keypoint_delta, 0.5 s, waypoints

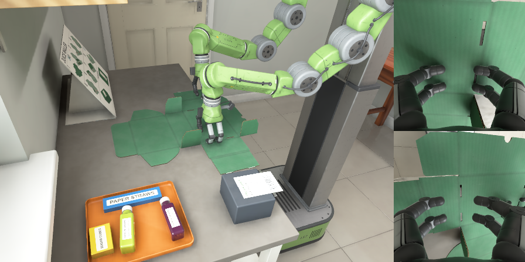R 50 600 1059, 9 96 -25, 32 -27 -91, 49, tips 19 -32 131, 18 32 131, -18 32 131, -18 -32 131. L 65 646 842, -1 100 1, 35 1 -94, 47, tips 19 31 130, 18 -32 131, -18 -32 131, -18 32 131. Base. Camera 1506, 2 59 81, 100 -3 0

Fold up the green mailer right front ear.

R560530579520500473519478471t500500500i500500500m500500501r500500500 L501512502507499483497501512t500501502i500487505m500494504r500503501 B500500500
